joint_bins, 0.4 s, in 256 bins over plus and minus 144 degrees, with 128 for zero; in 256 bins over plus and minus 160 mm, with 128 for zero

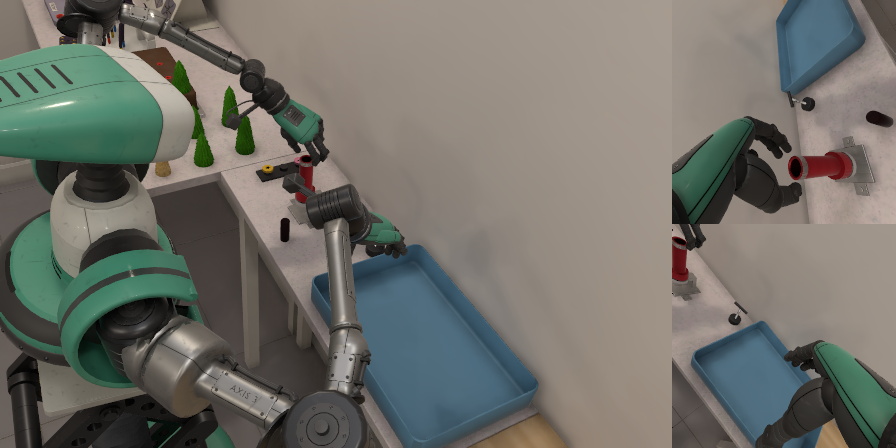R joints 102 62 -78 132 -103 76 -131, 418 -117 265, 0 0 -100, 92 40 0, 96, tips 15 -12 123, 21 106 124, 4 106 125, -13 107 122, -28 104 102. L joints -9 122 0 117 119 -21 -48, 492 310 181, 34 23 -91, -50 86 3, 40, tips 15 -19 124, 24 -74 125, 6 -75 125, -10 -41 64, -21 -39 59. Torso joints 267. Base. Camera 8 -799 1057, 34 66 -67, 91 -40 7

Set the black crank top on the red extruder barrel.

128 128 128 128 128 128 128 255 128 128 128 128 128 128 128 128 128 128 128 128 128 128 128 128 131 130 127 130 127 133 66 128 118 126 127 133 127 128 133 127 128 128 127 128 128 127 128 128 128 128
